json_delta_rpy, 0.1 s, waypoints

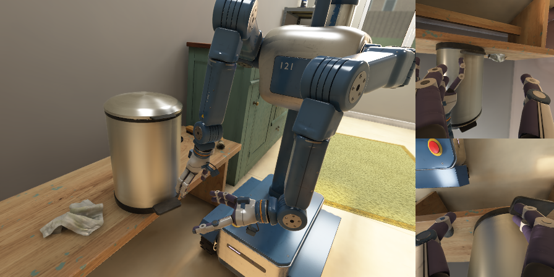R 400 -206 83, -3 -24 -97, 100 1 -3, 103, tips 0 -61 145, 12 60 147, -12 59 147. L 494 -64 108, 32 -88 -34, 94 34 0, 126, tips 0 75 145, 12 -74 147, -12 -74 147. Camera 909 231 567, -73 -55 -41, -63 77 7

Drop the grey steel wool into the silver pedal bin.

{"right": {"position": {"x": -29.8, "y": -13.0, "z": -5.4}, "rotation": {"roll": -1.4, "pitch": 3.5, "yaw": 0.2}, "grip": 0.83, "thumb": {"thumb_x": 0.0, "thumb_y": -0.8, "thumb_z": 0.0}, "middle": {"middle_x": 0.0, "middle_y": 0.7, "middle_z": -0.1}}, "left": {"position": {"x": 0.6, "y": -0.2, "z": -0.7}}}
